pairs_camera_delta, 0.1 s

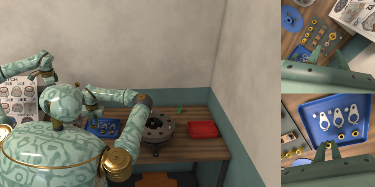R -251 173 1432, -2 84 55, 100 5 -3, 18. L -473 5 1419, -2 83 55, -45 -50 74, 44. Base. Camera 991, 2 -84 -55

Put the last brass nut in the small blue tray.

R: position x=+0 y=+7 z=+5 rotation rx=+0.0 ry=+0.4 rz=+0.3 grip=-18 | L: position x=+0 y=+0 z=+0 rotation rx=-0.1 ry=-0.1 rz=+0.1 | base forward=+0 left=+0 turn_left=+0.0
